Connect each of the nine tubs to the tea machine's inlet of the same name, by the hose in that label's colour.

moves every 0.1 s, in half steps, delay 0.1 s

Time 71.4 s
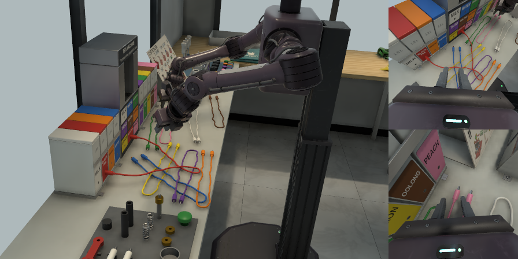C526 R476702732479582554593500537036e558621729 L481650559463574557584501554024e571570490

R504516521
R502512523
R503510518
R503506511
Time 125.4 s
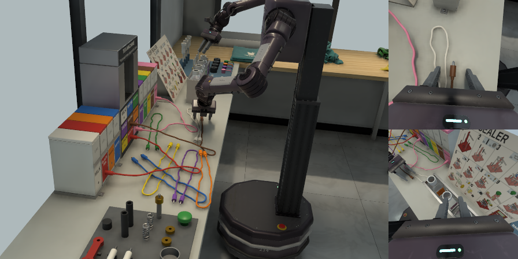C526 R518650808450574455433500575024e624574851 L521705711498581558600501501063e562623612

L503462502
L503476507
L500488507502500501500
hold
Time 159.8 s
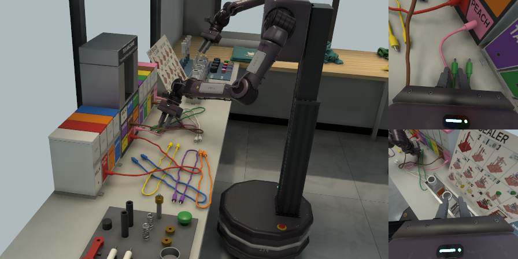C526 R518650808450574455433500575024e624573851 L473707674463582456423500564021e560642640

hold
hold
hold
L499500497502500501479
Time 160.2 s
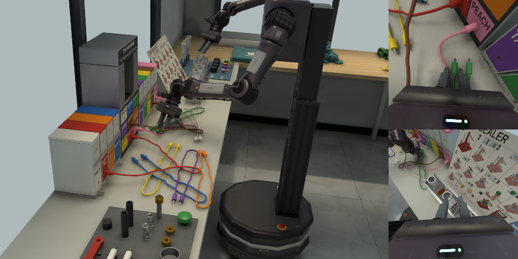C526 R518650808450574455433500575024e624573851 L472707673463582456423500564021e560642640

hold
hold
hold
hold
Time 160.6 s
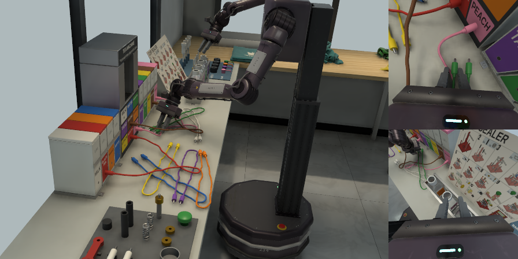C526 R518650808450574455433500575024e624573851 L472707673463582456423499563021e560642639

hold
hold
hold
L504490500
L510480504
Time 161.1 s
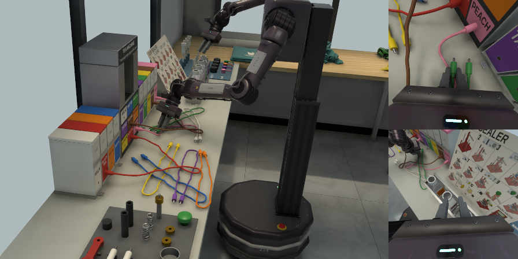C526 R518650808450574455433500575024e624573851 L472707673463582456423499563014e560642639

L522466502500494500500
L539460498500486500500
L555472487500476500500
L564494476500470500500
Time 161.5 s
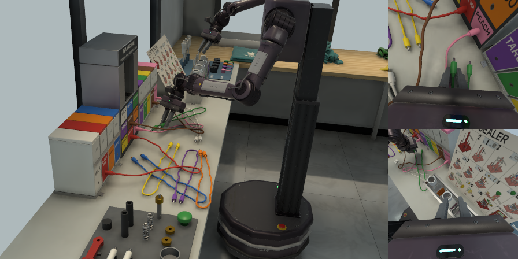C526 R518650808450574455433500575024e624573851 L478700673466582454418499558014e562642637

L551520478500476500500
L530536486500486500500
L514534492
L506524499500498500500
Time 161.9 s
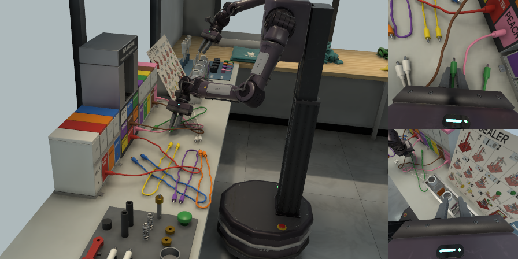C526 R518650808450574455433500575024e624573851 L487705669473582449411499545014e566643635

hold
L501502498
hold
hold
L501498498500500500510
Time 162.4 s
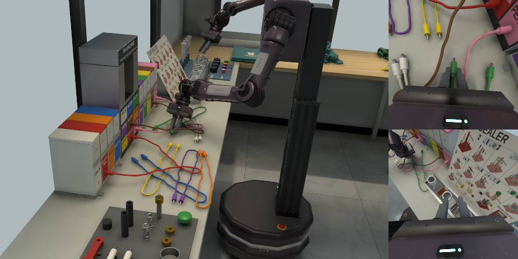C526 R518650808450574455433500575024e624573851 L487707669474582449410499544014e566643636

hold
hold
hold
hold
hold
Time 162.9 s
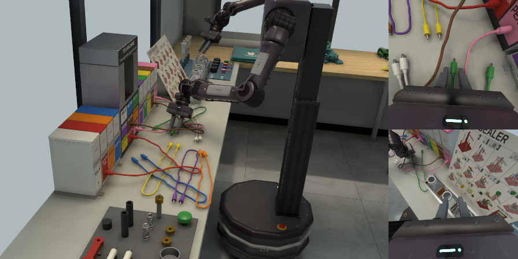C526 R518650808450574455433500575024e624573851 L487707670474582449410499544024e566643636

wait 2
L503484499
L501464498
L489440503500504500500
L476424509500510500500
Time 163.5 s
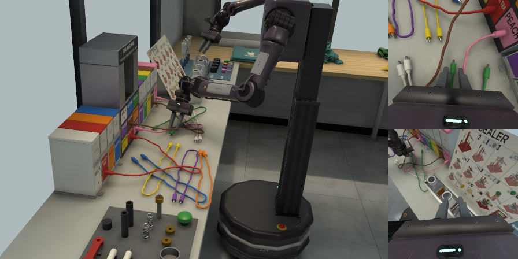C526 R518650808450574455433500575024e624573851 L487702670474582449411499545024e566643635

L451426522500518500500
L432444531500526500500
L431468532498532499500
L440490529498534499500
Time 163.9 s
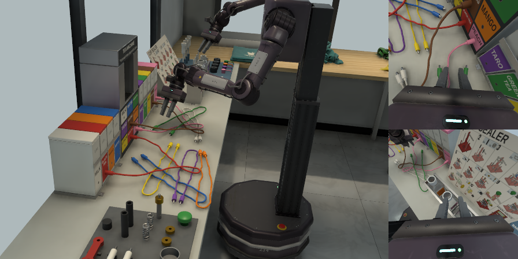C526 R518650808450574455433500575024e624573851 L475688675466582454419499558024e561642638

L461516518500534500500
L480536509502532501500
L494538501502524501500
L497526501502516501500e499496490
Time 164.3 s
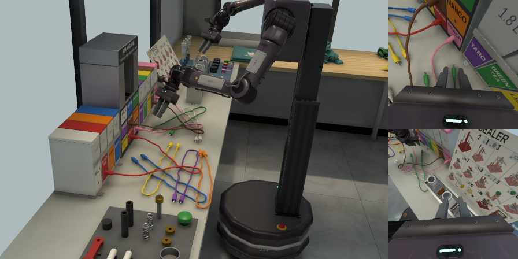C526 R518650808450574455433500575024e624573851 L467693679456582463435500576024e559642639

L500514500500508500500
hold
hold
hold
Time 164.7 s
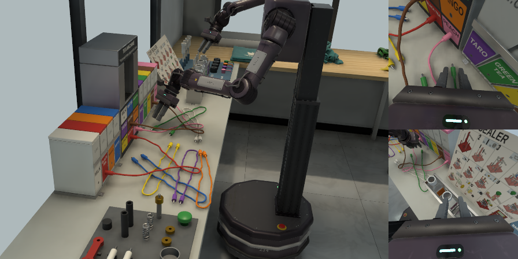C526 R518650808450574455433500575024e624573851 L467695679454582465439500580024e559641638

L499506497500502500506
L497516498
L495530497500502500500
L494538499
L498538499
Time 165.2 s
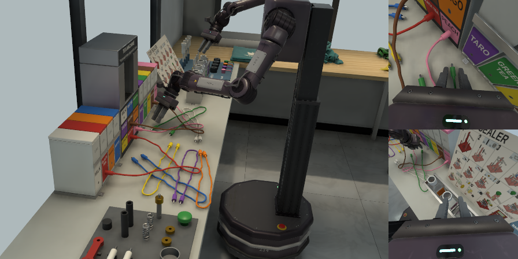C526 R518650808450574455433500575024e624573851 L466699679454582466440500580024e558641638

L501530498
L502520497
L502512497
L503506499
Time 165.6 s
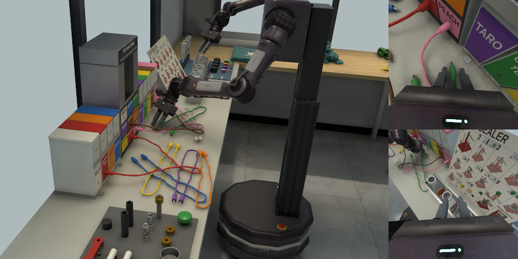C526 R518650808450574455433500575024e624573851 L465706679454582466440500580030e557641639

hold
hold
hold
L501498498500502500470
hold
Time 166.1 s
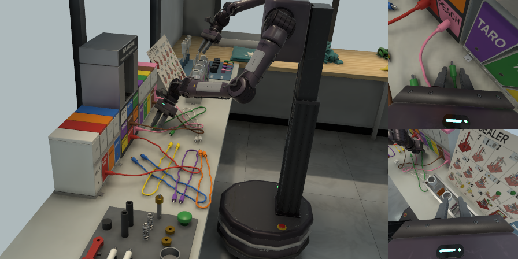C526 R518650808450574455433500575024e624573851 L465707679454582466441500580030e557641639

hold
hold
hold
hold
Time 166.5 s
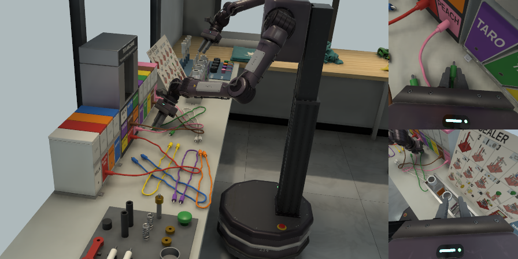C526 R518650808450574455433500575024e624573851 L465707679454582466441500581015e557641639

hold
hold
L504482500
L511460505
L519432512499504502500
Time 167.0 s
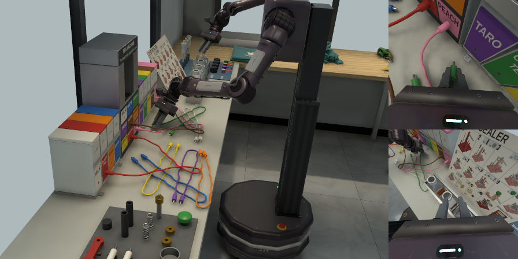C526 R518650808450574455433500575024e624573851 L466704680454582466441500581014e557641639

L526416516499510502500
L527430521498522503500
L526456523497530505500
L523478524497534505500
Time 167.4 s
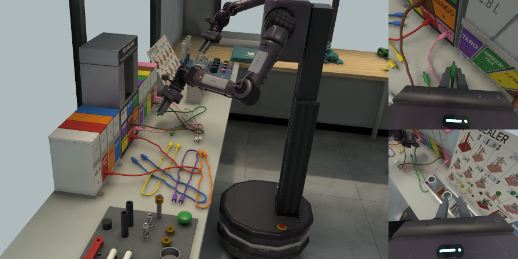C526 R518650808450574455433500575024e624573851 L471689684448580471452500587014e561641635

L521492520499536506500
L520500522499538506500
L515500521500536504500
L508506521500536504500e495474471
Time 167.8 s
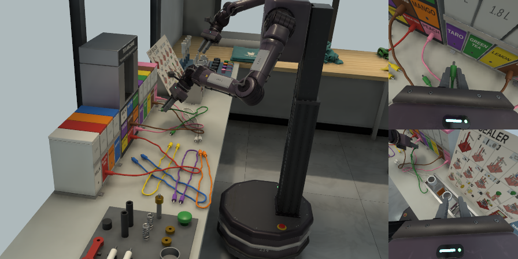C526 R518650808450574455433500575024e624573851 L475688689439578485477500597014e563637626

L497516520500536504500e487472475
L475528518501536503500
L459538517502534501500
L458534514502526501500
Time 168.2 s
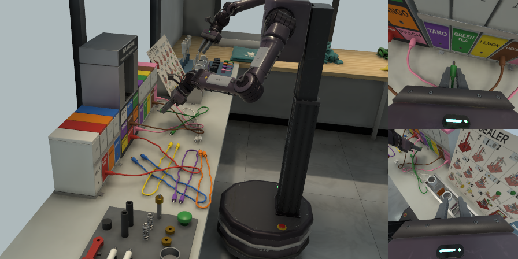C526 R518650808450574456433500575024e624573851 L472693694435576502504500600014e561632621

L470526507502518501500
L486512503
L498502499500502500500
hold
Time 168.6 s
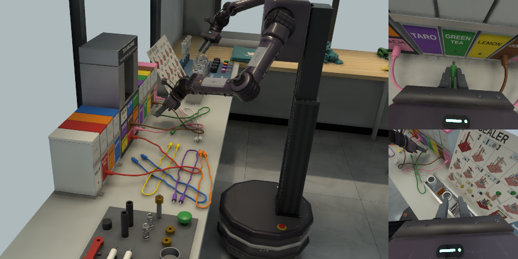C526 R518650808450574455433500575024e624573851 L466697696435576510515500599014e558632624

hold
L486498503
L472498507499500497500
L471498505
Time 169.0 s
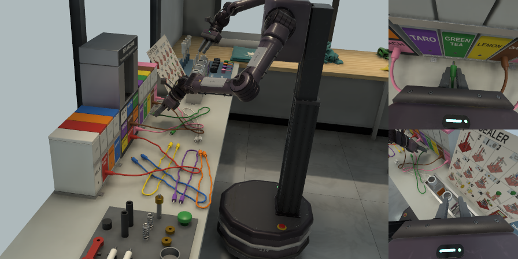C526 R518650808450574456433500575024e624573851 L464697696436576510515500599014e558632624

L476500504
L477498502
L477496502
L478498501501500503500
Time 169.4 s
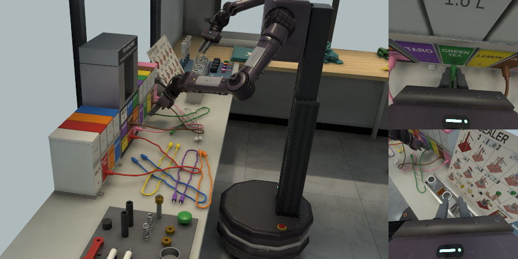C526 R518650808450574455433500575024e624573851 L458697697437577510515500599014e554633629

L471498501
L463498503501500506500
L458496503502500508500
L458496503
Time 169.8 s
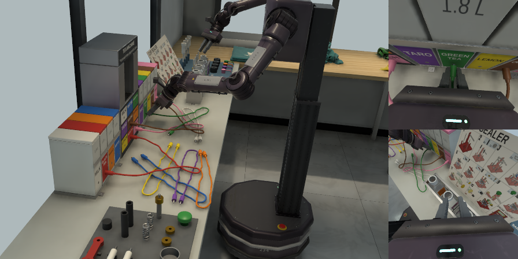C526 R519649808450574455433500574024e624573851 L457697698436576509516501599014e553633631

hold
L461496502
L466496502503498507500e485492505
hold
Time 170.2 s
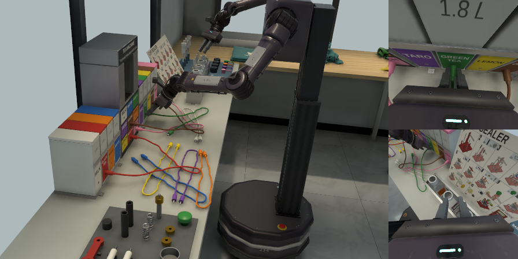C526 R519649808450574455433500574024e624574851 L456697698436576509516501599014e552633632

hold
L486498501502498504500
L501498498503498499500
L506498499
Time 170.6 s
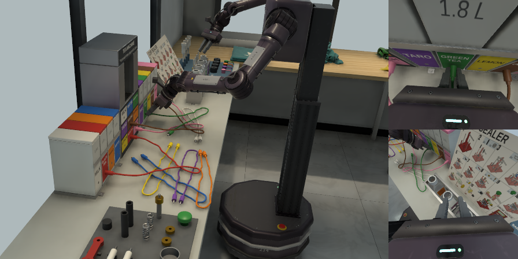C526 R518650808450574456433500575024e624574851 L456697698436576509516501599014e552633631

hold
hold
hold
L503498499500500500510
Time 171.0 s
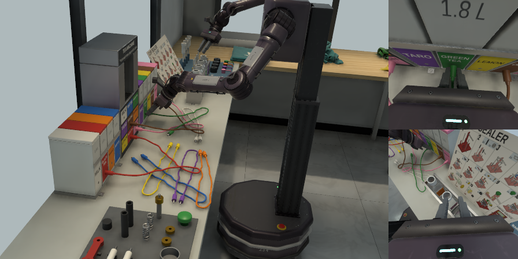C526 R518650808450574456433500575024e624573851 L456697698436576510515500599014e552633630

hold
hold
hold
hold
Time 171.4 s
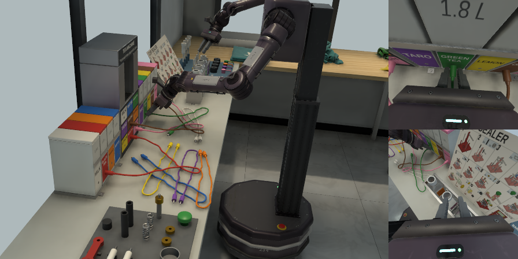C526 R518650808450574455433500575024e624573851 L456697698436576510515500599024e552633630

hold
hold
hold
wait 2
L514486497
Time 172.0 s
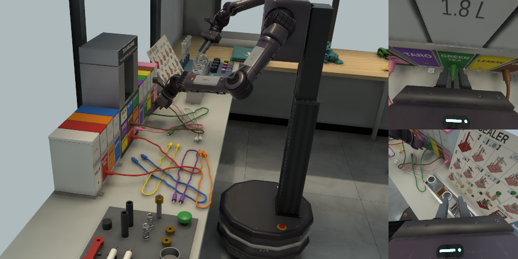C526 R518650808450574455433500575024e624573851 L456697698436576509515501599024e553633630

L526470495
L544450490500504500500
L562432487500508500500
L570426482500516500500
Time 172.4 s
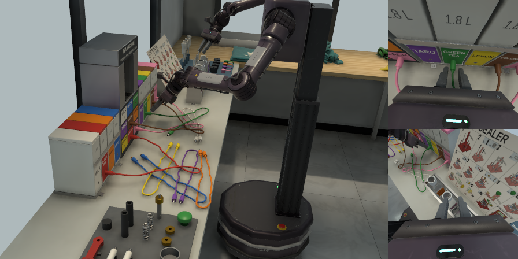C526 R518650808450574455433500575024e624573851 L463689697436576511517501598024e556632626

L570428475500524500500e533460436
L562432456500530500500
L555436442502532501500
L549442436502534501500
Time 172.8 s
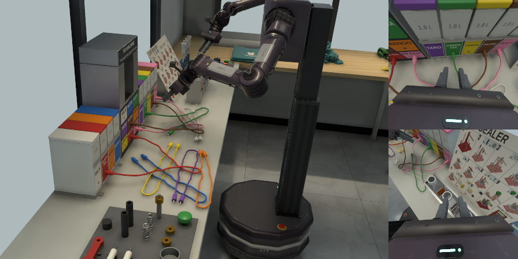C526 R518650808450574455433500575024e624573851 L477673690439576522535501594024e564623612

L545444434502536501500
L542448439502538501500
L538452446502538501500
L536456449500536500500
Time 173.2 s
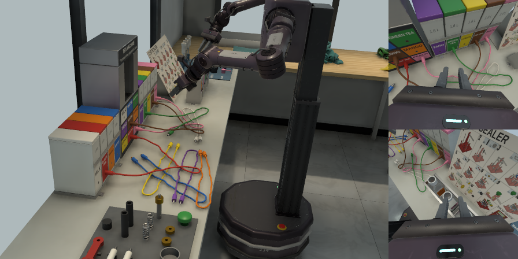C526 R518650808450574455433500574024e624573851 L487662676447575539559500581024e574599596

L536458454500536500500
L534460455502536501500
L532462459502534501500
L524470468502526501500
